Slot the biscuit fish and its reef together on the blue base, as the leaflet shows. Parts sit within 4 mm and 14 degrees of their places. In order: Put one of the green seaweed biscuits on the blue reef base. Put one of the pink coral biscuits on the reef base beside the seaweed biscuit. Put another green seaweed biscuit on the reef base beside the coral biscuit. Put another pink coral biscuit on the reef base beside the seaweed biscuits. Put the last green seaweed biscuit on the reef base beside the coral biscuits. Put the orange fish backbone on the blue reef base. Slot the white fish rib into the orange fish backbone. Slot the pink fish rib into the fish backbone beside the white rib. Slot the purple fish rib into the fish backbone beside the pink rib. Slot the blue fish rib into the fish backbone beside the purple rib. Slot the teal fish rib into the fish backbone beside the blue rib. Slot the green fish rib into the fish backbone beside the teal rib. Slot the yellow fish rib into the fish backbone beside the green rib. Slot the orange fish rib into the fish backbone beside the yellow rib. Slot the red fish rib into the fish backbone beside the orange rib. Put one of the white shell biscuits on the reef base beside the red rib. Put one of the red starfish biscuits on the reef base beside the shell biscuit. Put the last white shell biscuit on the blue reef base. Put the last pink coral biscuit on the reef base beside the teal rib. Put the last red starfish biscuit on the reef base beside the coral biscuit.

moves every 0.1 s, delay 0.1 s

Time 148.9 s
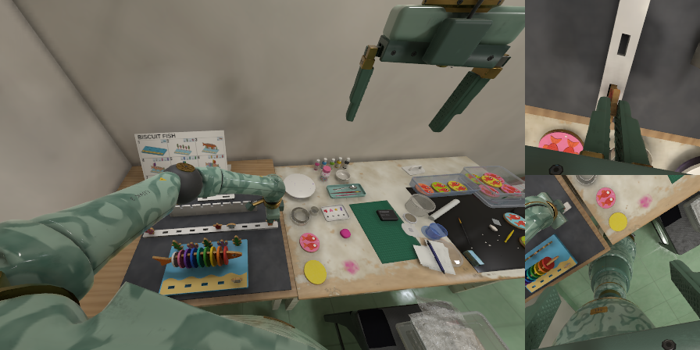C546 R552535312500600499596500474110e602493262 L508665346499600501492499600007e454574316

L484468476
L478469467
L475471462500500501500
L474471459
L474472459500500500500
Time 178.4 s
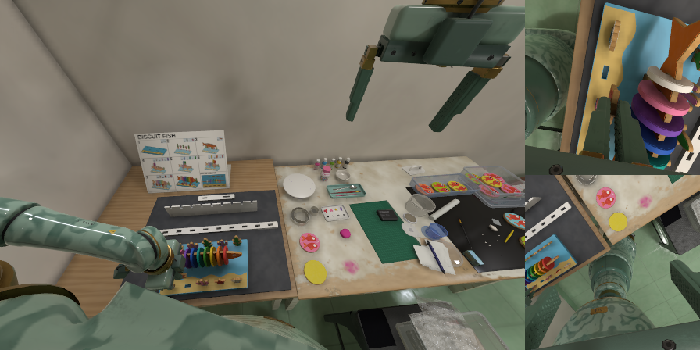C546 R552535312500600499596500474110e602493262 L437649289500600505492495600007e377555284

L499528496
L500521498
L500512499
hold
hold
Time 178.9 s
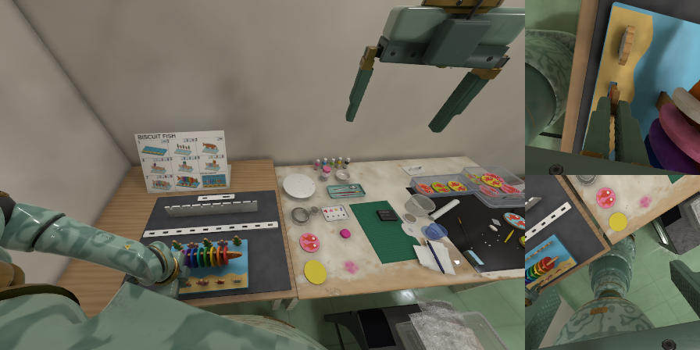C546 R552535312500600499596500474110e602493262 L436663287500600504492495600007e381563287

L500499500
hold
hold
hold
L500499501
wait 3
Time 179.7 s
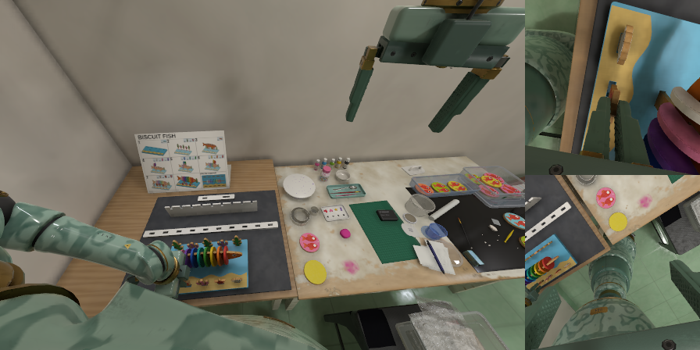C546 R552535312500600499596500474110e602493262 L436663287500600504492496600007e381562287

L500500499
L500500498
L500501498
L500502499
L500504500
L500505500
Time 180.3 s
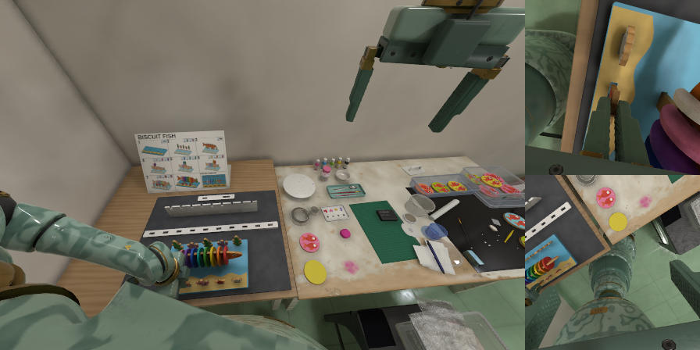C546 R552535312500600499596500474110e602493262 L436664287500600505492495600007e381563287

L500505500
L500504500
L500504500501500499500
L500504500
L500503499
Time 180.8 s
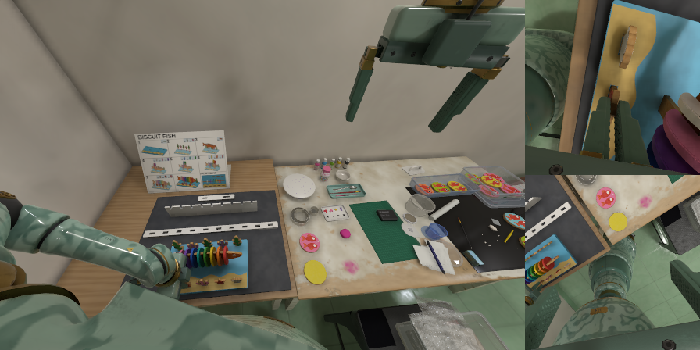C546 R552535312500600499596500474110e602493262 L436666287500600505492495600007e382564288

hold
hold
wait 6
L500500500500500500514
hold
hold
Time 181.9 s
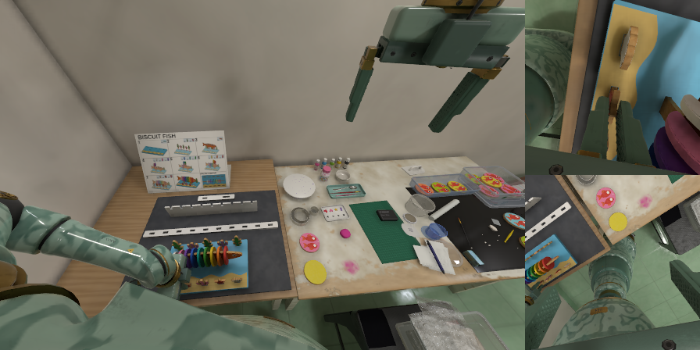C546 R552535312500600499596500474110e602493262 L436667287500600505492495600021e382565288

hold
hold
hold
L500495500
L500487499
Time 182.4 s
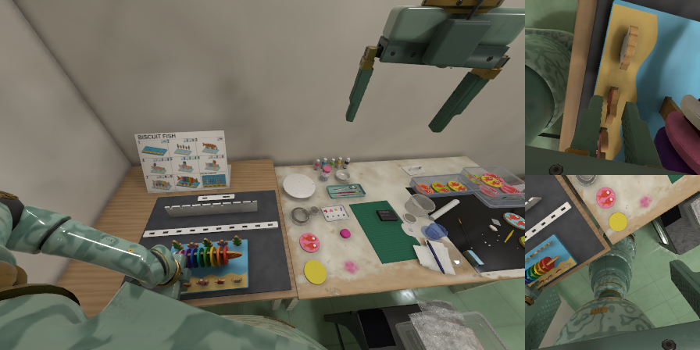C546 R552535312500600499596500474110e602493262 L436667287500600505492495600021e382565288

L499476500
L496466502
L493460505499500500500
L490458508
L484460514499500500540
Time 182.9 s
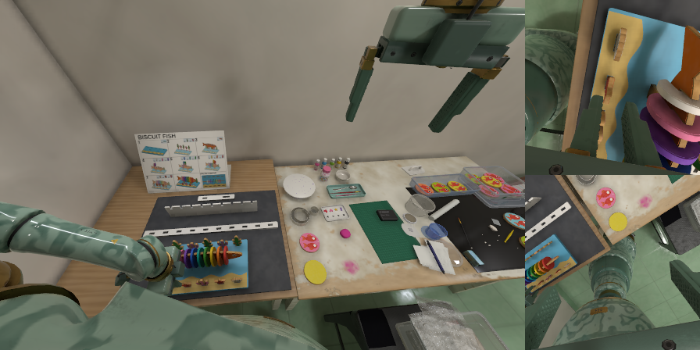C546 R552535312500600499596500474110e602493262 L435653288500600505492495600021e376556283

L476465522499500500540
L470468526499500501540
L467469528498500501540
L471473525498500500540
L478479519499500500516
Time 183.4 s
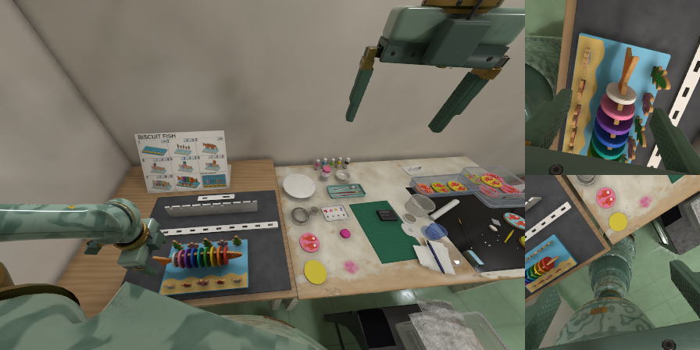C546 R552535312500600499596500474110e602493262 L422634299500600502492498600094e368542268

L486487512
hold
hold
L500500500
hold
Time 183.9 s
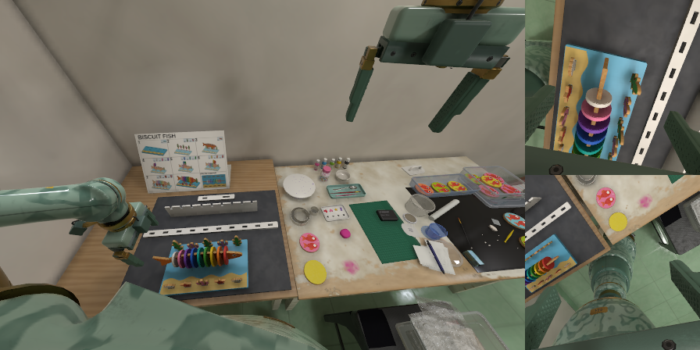C546 R552535312500600499596500474110e602493262 L415628304500600501492499600110e367539263

hold
hold
hold
hold
hold
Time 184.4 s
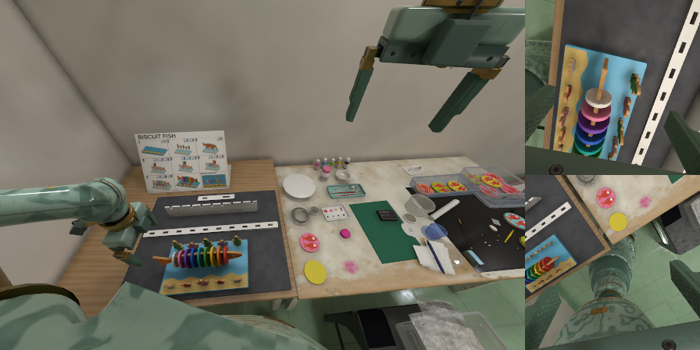C546 R552535312500600499596500474110e602493262 L415628304500600501492499600110e367539263

hold
hold
hold
hold
hold
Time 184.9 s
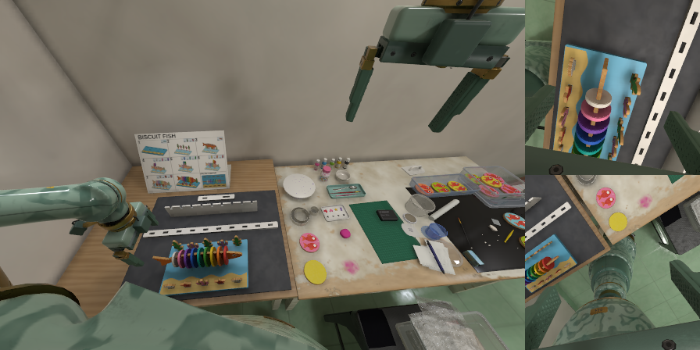C546 R552535312500600499596500474110e602493262 L415628304500600501492499600110e367539263

done
